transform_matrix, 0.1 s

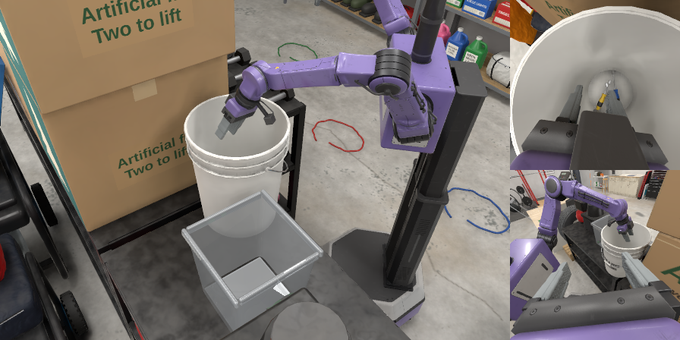R 440 -80 1459, -14 90 -41, 98 19 8, 94. L 601 325 1217, 45 5 -89, -45 -85 -28, 46. Camera 331 1334 2045, 13 -71 -69, -98 -18 0
right matrix: -0.145 0.980 -0.140 0.440 0.388 0.186 0.903 -0.080 0.910 0.077 -0.407 1.459; gripper: 0.094
left matrix: 0.767 -0.454 0.454 0.601 -0.529 -0.847 0.048 0.325 0.363 -0.277 -0.890 1.217; gripper: 0.046

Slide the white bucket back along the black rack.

right matrix: -0.145 0.980 -0.139 0.440 0.388 0.186 0.903 -0.080 0.910 0.077 -0.407 1.459
left matrix: 0.698 -0.596 0.397 0.564 -0.616 -0.782 -0.090 0.295 0.364 -0.182 -0.913 1.263
